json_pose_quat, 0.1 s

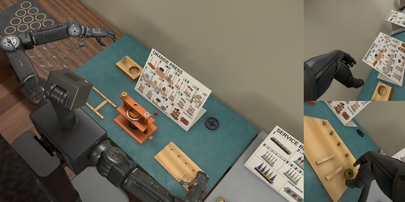R 421 -463 41, 0 0 -100, 97 26 0, 28, tips 12 12 104, 13 67 105, 6 37 63, -9 34 55, -18 33 50. L 560 312 377, 35 -25 -90, -74 52 -43, 48, tips 12 -9 105, 17 -70 106, 3 -70 106, -11 -70 102, -23 -72 92. Base. Camera -141 -567 1622, 41 32 -85, 68 -73 5
{"right": {"position": [0.421, -0.463, 0.041], "rotation": [0.001, -0.609, -0.793, 0.000], "gripper": 0.028, "thumb": [0.012, 0.012, 0.104], "index": [0.013, 0.067, 0.105], "middle": [0.006, 0.037, 0.063], "ring": [-0.009, 0.034, 0.055], "little": [-0.018, 0.033, 0.050]}, "left": {"position": [0.560, 0.312, 0.377], "rotation": [0.101, -0.449, 0.866, -0.195], "gripper": 0.048, "thumb": [0.012, -0.009, 0.105], "index": [0.017, -0.070, 0.106], "middle": [0.003, -0.070, 0.106], "ring": [-0.011, -0.070, 0.102], "little": [-0.023, -0.072, 0.092]}, "base": [0.000, 0.000, 0.000]}

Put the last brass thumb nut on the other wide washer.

{"right": {"position": [0.421, -0.462, 0.026], "rotation": [0.002, -0.606, -0.796, 0.000], "gripper": 0.027, "middle": [0.006, 0.037, 0.062], "little": [-0.018, 0.033, 0.049]}, "left": {"thumb": [0.013, -0.009, 0.105], "middle": [0.003, -0.071, 0.106]}}
